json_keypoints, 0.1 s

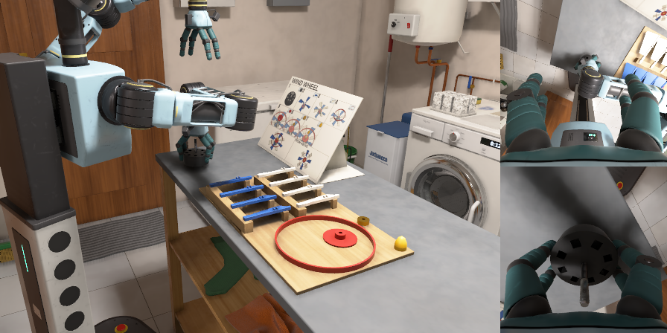R 425 -24 40, 0 0 -100, -47 88 0, 74, tips 19 -44 131, 19 46 131, -19 45 131, -19 -44 131. L 475 -5 378, 0 0 -100, 0 -100 0, 112, tips 19 66 131, 19 -66 131, -19 -66 131, -19 66 131. Base. Camera -475 -1073 553, 69 62 -37, 67 -75 0
{"right": {"points": [424.6, -23.9, 159.6, 446.9, -64.9, 39.6, 402.8, 17.7, 39.6], "thumb": [18.9, -44.0, 130.7], "index": [18.6, 45.9, 131.3], "middle": [-18.6, 45.5, 131.5], "ring": [-18.6, -43.8, 131.5]}, "left": {"points": [475.4, -5.6, 498.2, 475.0, -71.3, 378.1, 475.1, 60.4, 378.3], "thumb": [18.6, 66.1, 131.1], "index": [18.6, -66.1, 131.0], "middle": [-18.6, -66.1, 131.0], "ring": [-18.6, 66.1, 131.0]}, "base": [0.0, 0.0, 0.000]}

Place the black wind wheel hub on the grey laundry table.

{"right": {"points": [424.9, -23.5, 156.0, 443.7, -57.9, 36.0, 406.7, 11.4, 36.1], "thumb": [17.9, -12.0, 125.6], "index": [20.6, -2.1, 119.3], "middle": [-16.6, -1.5, 118.5], "ring": [-16.6, 2.1, 118.5]}, "left": {"points": [475.0, -5.8, 498.4, 474.7, -71.4, 378.2, 474.8, 60.3, 378.5]}, "base": [0.1, 0.0, 0.000]}
